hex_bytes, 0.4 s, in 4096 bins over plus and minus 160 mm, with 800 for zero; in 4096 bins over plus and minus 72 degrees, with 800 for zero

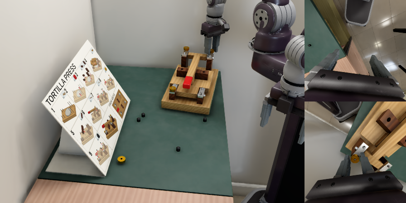R 251 602 1296, 0 100 0, -85 0 -53, 32. L 343 545 677, 0 100 0, 73 0 -68, 94. Base. Camera 1602, 0 56 83, 100 1 0

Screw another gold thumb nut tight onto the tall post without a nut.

8007FF7FB8047FF261A7D800800800800800800000800800800
